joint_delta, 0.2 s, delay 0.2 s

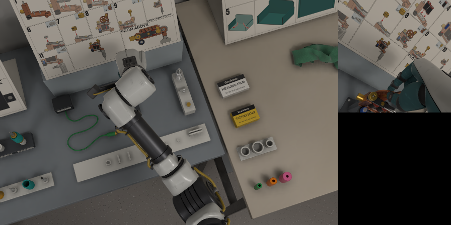R joints 34 24 78 3 -78 27, 580 -471 230, 3 -3 -100, 82 -57 4, 0, tips 16 40 124, 20 52 126, 6 45 63, -10 43 56, -22 42 51. Torso joints 451. Base. Camera 200 -209 1327, 19 -22 -96, -75 -66 0

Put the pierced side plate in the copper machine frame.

R489467503391497585500t504515495i500485494m500500500r500500500l500500500 B500500500
